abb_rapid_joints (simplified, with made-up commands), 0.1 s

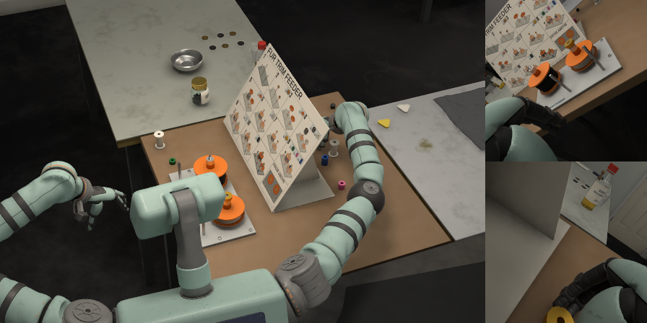R joints 87 76 -46 47 118 -71 13, 738 -495 14, 1 22 -98, 100 -3 0, 21, tips 13 22 104, 18 55 105, 4 56 105. L joints 106 86 -50 123 132 -79 27, 500 140 132, 0 0 -100, -45 89 0, 81, tips 13 11 103, 18 -89 104, 4 -89 106. Torso joints 42. Base. Camera -735 164 1428, 70 -21 -68, -28 -96 0
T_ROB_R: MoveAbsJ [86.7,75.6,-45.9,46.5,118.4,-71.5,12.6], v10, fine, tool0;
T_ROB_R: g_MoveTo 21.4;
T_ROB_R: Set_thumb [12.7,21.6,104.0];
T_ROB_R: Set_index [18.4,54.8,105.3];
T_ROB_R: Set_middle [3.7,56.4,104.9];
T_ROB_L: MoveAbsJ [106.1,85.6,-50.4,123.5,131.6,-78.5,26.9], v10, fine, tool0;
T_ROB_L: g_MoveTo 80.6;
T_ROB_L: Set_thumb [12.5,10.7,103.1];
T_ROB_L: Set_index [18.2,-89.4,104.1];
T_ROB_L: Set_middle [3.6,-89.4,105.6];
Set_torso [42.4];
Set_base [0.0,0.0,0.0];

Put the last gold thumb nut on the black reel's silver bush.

T_ROB_R: MoveAbsJ [86.7,75.7,-45.9,46.5,118.4,-71.5,12.6], v10, fine, tool0;
T_ROB_R: g_MoveTo 6.7;
T_ROB_R: Set_thumb [13.8,36.4,99.7];
T_ROB_R: Set_index [17.6,44.8,102.3];
T_ROB_R: Set_middle [3.8,51.5,103.7];
T_ROB_L: Set_thumb [12.6,10.6,103.2];
T_ROB_L: Set_index [18.1,-88.6,104.2];
T_ROB_L: Set_middle [3.7,-89.6,105.5];
Set_base [0.0,0.1,0.0];
